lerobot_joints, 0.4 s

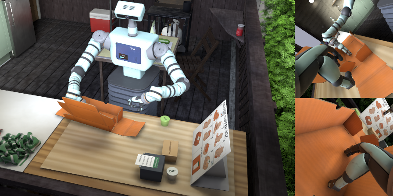R joints 59 18 -32 57 109 -99 -39, 538 -39 22, 1 3 -100, -16 99 3, 81, tips 13 -6 102, 18 89 104, 4 90 105. L joints 53 56 -27 79 144 -104 -31, 508 237 165, 1 -21 -98, 0 98 -21, 22, tips 14 -15 90, 13 -64 92, 5 -36 63. Torso joints 304. Base. Camera 1875 840 1263, -77 -30 -56, -38 92 4
{"right_j1.pos": 58.9, "right_j2.pos": 18.5, "right_j3.pos": -32.1, "right_j4.pos": 57.5, "right_j5.pos": 108.5, "right_j6.pos": -98.6, "right_j7.pos": -38.5, "right_grip.pos": 100, "right_thumb_x.pos": 13.2, "right_thumb_y.pos": -6.3, "right_thumb_z.pos": 101.9, "right_index_x.pos": 17.6, "right_index_y.pos": 89.3, "right_index_z.pos": 103.9, "right_middle_x.pos": 3.6, "right_middle_y.pos": 89.7, "right_middle_z.pos": 105.2, "left_j1.pos": 52.7, "left_j2.pos": 55.5, "left_j3.pos": -26.7, "left_j4.pos": 79.0, "left_j5.pos": 144.0, "left_j6.pos": -103.6, "left_j7.pos": -31.0, "left_grip.pos": 28, "left_thumb_x.pos": 13.9, "left_thumb_y.pos": -15.2, "left_thumb_z.pos": 90.5, "left_index_x.pos": 13.3, "left_index_y.pos": -64.0, "left_index_z.pos": 91.9, "left_middle_x.pos": 5.2, "left_middle_y.pos": -36.4, "left_middle_z.pos": 62.5, "t1.pos": 303.5, "forward.pos": 0.0, "left.pos": 0.0, "turn_left.pos": 0.0}

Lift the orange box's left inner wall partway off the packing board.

{"right_j1.pos": 59.1, "right_j2.pos": 17.7, "right_j3.pos": -33.0, "right_j4.pos": 56.0, "right_j5.pos": 107.4, "right_j6.pos": -98.5, "right_j7.pos": -38.9, "right_grip.pos": 100, "right_thumb_x.pos": 15.1, "right_thumb_y.pos": -6.3, "right_thumb_z.pos": 102.0, "right_index_x.pos": 17.7, "right_index_y.pos": 89.4, "right_index_z.pos": 103.9, "right_middle_x.pos": 3.6, "right_middle_y.pos": 92.6, "right_middle_z.pos": 106.2, "left_j1.pos": 51.3, "left_j2.pos": 55.1, "left_j3.pos": -27.0, "left_j4.pos": 77.9, "left_j5.pos": 142.3, "left_j6.pos": -103.9, "left_j7.pos": -32.9, "left_grip.pos": 28, "left_thumb_x.pos": 13.8, "left_thumb_y.pos": -15.0, "left_thumb_z.pos": 90.5, "left_index_x.pos": 13.6, "left_index_y.pos": -64.5, "left_index_z.pos": 91.8, "left_middle_x.pos": 4.7, "left_middle_y.pos": -36.4, "left_middle_z.pos": 62.1, "t1.pos": 302.9, "forward.pos": -0.1, "left.pos": 0.0, "turn_left.pos": 0.0}
